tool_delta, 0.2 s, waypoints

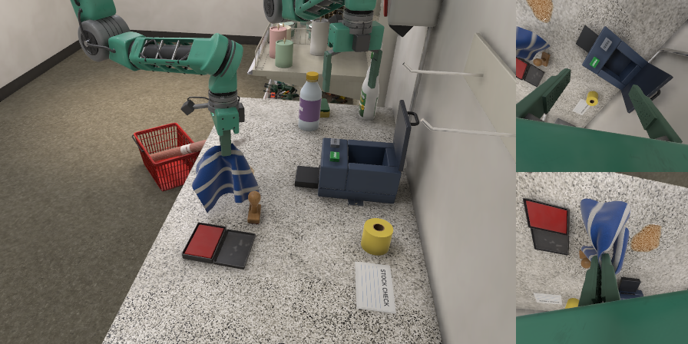R -76 553 866, 0 100 0, -24 0 97, 3. L 218 407 957, 0 100 0, 98 0 19, 104. Base. Camera 705, 0 57 82, 100 0 0

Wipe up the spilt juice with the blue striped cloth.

R497507521500500500502
